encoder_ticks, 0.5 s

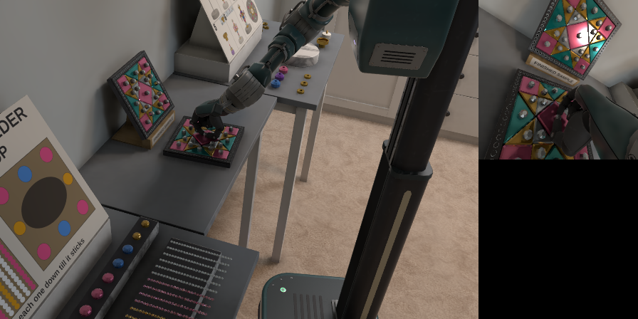R joints 23 43 -70 110 -3 -85 101, 421 -159 820, 4 -2 -100, 85 -52 4, 2, tips 17 34 106, 19 57 108, 7 45 64, -10 42 57, -21 41 52. Torso joints 827. Base. Camera 333 1042 1640, -1 -80 -60, -100 -5 8
2304,2538,1256,3303,2008,1085,3201,2,17,34,106,19,57,108,7,45,64,-10,42,57,-21,41,52,827,0,0,2048

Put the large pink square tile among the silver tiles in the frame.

2301,2535,1255,3292,2003,1094,3203,0,18,36,105,19,53,106,7,45,65,-10,43,57,-21,41,52,827,0,0,2048
